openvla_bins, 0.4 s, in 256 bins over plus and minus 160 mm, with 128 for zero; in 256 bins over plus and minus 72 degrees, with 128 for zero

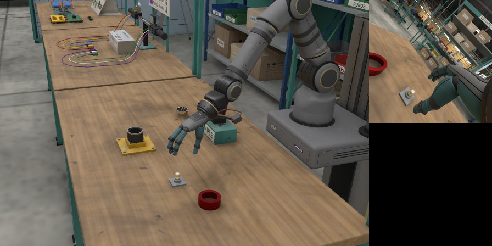R 0 77 1162, -26 93 26, -76 -4 -64, 67, tips 13 -1 105, 20 76 106, 5 80 105. Base. Camera 653, 2 -91 -42

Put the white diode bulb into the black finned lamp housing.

120 160 133 133 131 120 107 128 139 128 128 120 128 128 118 128 128 128 128
